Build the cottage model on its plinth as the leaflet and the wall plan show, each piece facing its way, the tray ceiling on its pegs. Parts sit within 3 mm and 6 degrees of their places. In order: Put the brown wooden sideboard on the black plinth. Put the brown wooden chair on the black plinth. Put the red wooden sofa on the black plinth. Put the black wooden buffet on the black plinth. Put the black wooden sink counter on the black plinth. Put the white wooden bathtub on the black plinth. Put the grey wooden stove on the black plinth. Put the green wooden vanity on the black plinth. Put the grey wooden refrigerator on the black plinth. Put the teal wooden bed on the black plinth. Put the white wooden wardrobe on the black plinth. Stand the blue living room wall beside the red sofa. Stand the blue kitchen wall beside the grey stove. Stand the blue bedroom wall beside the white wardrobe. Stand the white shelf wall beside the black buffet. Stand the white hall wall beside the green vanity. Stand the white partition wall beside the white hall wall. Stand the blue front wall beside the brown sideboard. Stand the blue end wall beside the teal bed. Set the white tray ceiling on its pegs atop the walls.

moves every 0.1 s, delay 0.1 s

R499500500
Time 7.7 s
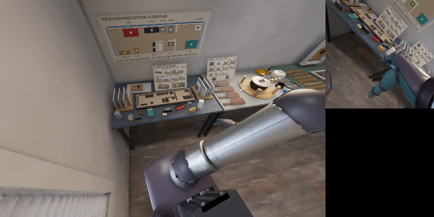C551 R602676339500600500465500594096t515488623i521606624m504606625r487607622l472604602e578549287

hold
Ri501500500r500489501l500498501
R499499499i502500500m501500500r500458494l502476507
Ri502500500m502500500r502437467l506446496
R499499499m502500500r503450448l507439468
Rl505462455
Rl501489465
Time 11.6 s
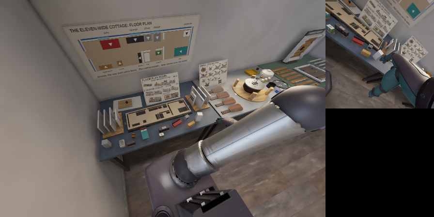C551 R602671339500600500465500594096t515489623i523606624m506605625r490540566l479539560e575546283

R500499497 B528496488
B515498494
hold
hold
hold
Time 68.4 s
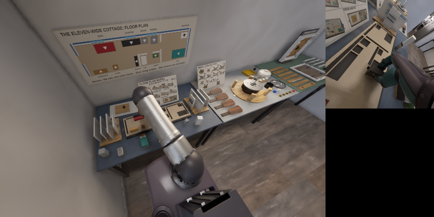C551 R483722393498600503594501535012t515534624i523561626m506561625r490543556l478542551e476591340

hold
hold
hold
hold
R501500499t503525490i499485494m499488495
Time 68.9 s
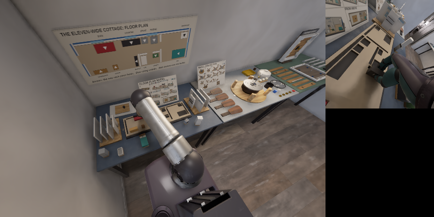C551 R482723393502600503593497536012t515534624i522561626m506561625r490543556l478542551e473595340

Rt501509497i500495498m500496498
R501499499t500499500i499501500m500501500
Rt500497500i499503500m500503500
Rt500496500i499505500m500505500
Rt500484500i500515500m500516500r500498503l500499504
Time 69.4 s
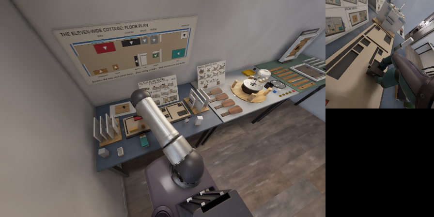C551 R482723393502600503593497536017t515531624i522563626m506563625r490543556l478542551e473595340

Rt500486500i501513500m500512500r500499503l500499503
Rt500491500i501508500r500498506l501498505
Rm500501500l500500503
Rl500500503
Rr500500502l500500503
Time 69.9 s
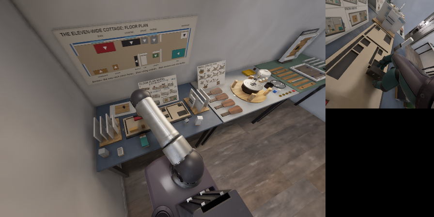C551 R482723393502600503593497536044t515518624i523576626m506576625r490541562l478540556e473595340

Ri500499500r500500502l500500502
R501497500r500500502
R501487500r500500502l501500501e500491497
R501475500e502480495
R501463499e504470492
R501456499l500499501e507465491
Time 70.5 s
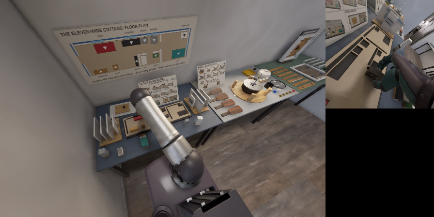C551 R482719393502600503593497536043t515518624i523576626m506576625r490541566l479540559e473593339

R501459499e508467491
R501466499e508474493
R501478500e505484496
hold
hold
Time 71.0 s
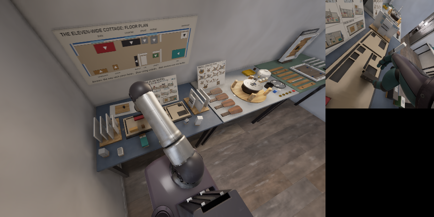C551 R482706393502600503593497536043t515518624i523576626m506576625r490541566l478539560e476581336

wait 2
R502499499
R503499499
R506499500500499499500
R511498501500498498500e504500503
R516498503501496496500e506500504
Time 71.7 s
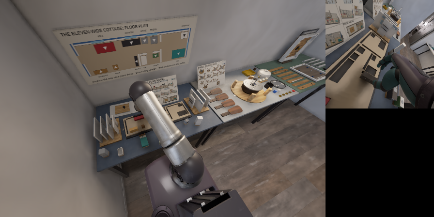C551 R483705393502600503593497536043t515518624i523576626m506576625r490541566l478539560e476580335

R522497504501494494500e508499505
R527497505501492492500e509500506
R532496506501490491500e511499507
R535496506502488490500e513499508
R537496506502486489500e515498509
